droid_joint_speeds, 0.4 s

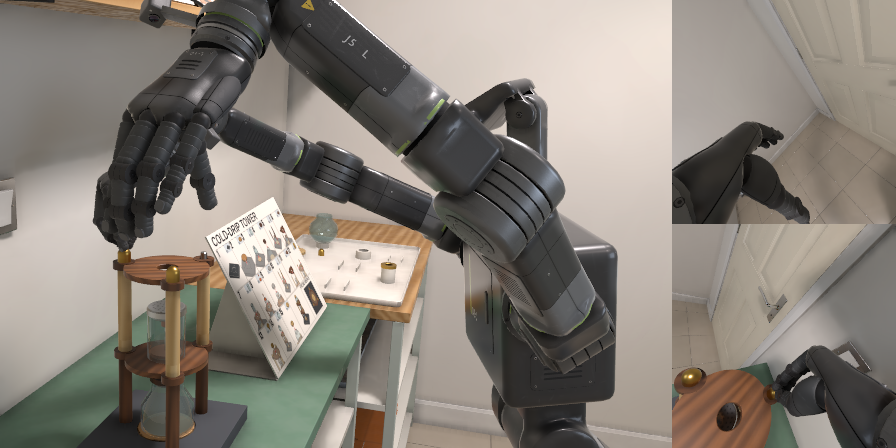R joints 119 -4 -81 38 86 -73 16, 663 68 319, 5 2 -100, 89 46 5, 0, tips 15 43 123, 24 50 126, 7 51 124, -10 41 61, -22 40 55. L joints 150 40 -110 51 74 -109 55, 521 482 465, 0 0 -100, -47 -88 0, 96, tips 15 12 123, 21 -106 124, 4 -106 125, -13 -107 122, -28 -104 102. Torso joints 203. Base. Camera 407 1069 597, -5 -97 -23, -100 4 6

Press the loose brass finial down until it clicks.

[0.01, -0.02, 0.01, -0.04, 0.01, -0.02, -0.02, 1.00, 0.000, 0.000, 0.000, 0.000, 0.000, 0.000, 0.000, 0.000, 0.000, 0.000, 0.000, 0.000, 0.000, 0.000, 0.000, 0.00, 0.01, 0.00, 0.01, 0.00, 0.00, 0.00, 0.00, 0.000, 0.000, 0.000, 0.000, 0.000, 0.000, 0.000, 0.000, 0.000, 0.000, 0.000, 0.000, 0.000, 0.000, 0.000, 0.001, 0.000, 0.000, 0.000]
